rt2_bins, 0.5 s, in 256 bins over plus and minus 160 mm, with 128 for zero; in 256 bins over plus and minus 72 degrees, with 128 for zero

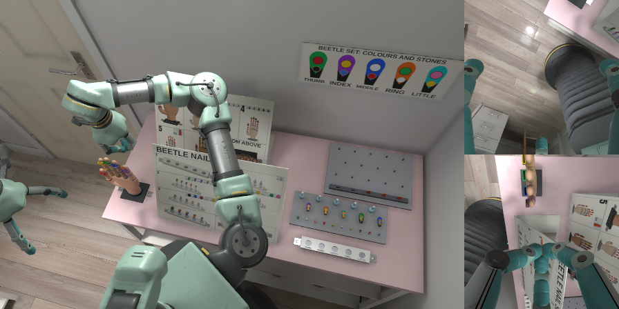R 493 -177 331, 3 -6 -100, 5 -100 6, 0, tips 0 -7 146, 6 4 147, -5 3 145. L 441 99 398, 0 0 -100, 0 -100 0, 142, tips 0 82 147, 71 -41 147, -71 -41 147. Base. Camera -131 -108 1149, 41 -28 -87, -68 -73 -8

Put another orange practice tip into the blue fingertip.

0 148 158 93 128 128 128 255 128 128 128 129 128 129 126 129 129 128 129 128 128 128 128 0 128 128 128 128 128 128 128 128 128 128 128 128
